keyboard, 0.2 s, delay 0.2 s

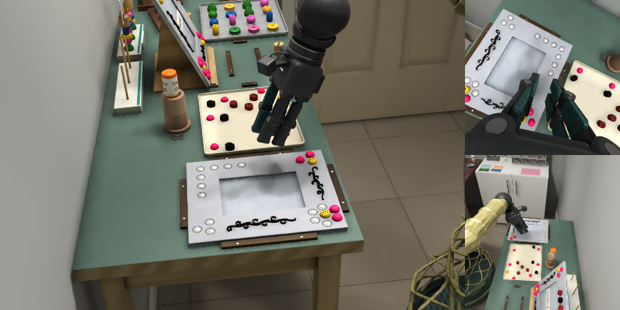R 31 603 909, -40 91 -11, -26 1 97, 23. Camera 1510, -4 58 81, 100 6 0

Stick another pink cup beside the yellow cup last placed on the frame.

> a19 w45 e2
